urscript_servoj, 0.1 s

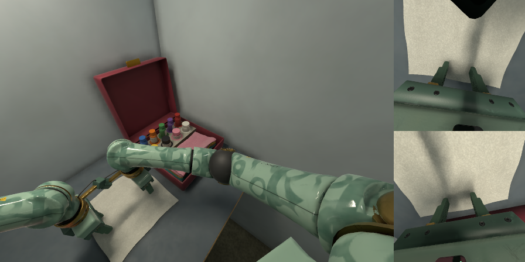R joints 63 -1 -69 69 86 -121 -13, 498 15 27, 5 -9 -99, 90 43 0, 51. L joints 100 39 -126 112 90 -57 29, 426 162 28, 7 -15 -99, -90 -43 0, 49. Torso joints 319. Camera 150 -36 565, 68 -32 -66, -43 -90 0
servoj([1.0979, -0.0178, -1.2017, 1.1996, 1.5057, -2.1074, -0.2340]) # right
rq_move(137) # right
servoj([1.7430, 0.6776, -2.1936, 1.9546, 1.5705, -0.9916, 0.4983]) # left
rq_move(141) # left
set_torso([0.319])

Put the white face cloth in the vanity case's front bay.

servoj([1.0876, -0.0180, -1.2049, 1.1876, 1.4827, -2.0823, -0.2548]) # right
servoj([1.7230, 0.6681, -2.1931, 1.9413, 1.5508, -0.9825, 0.5038]) # left
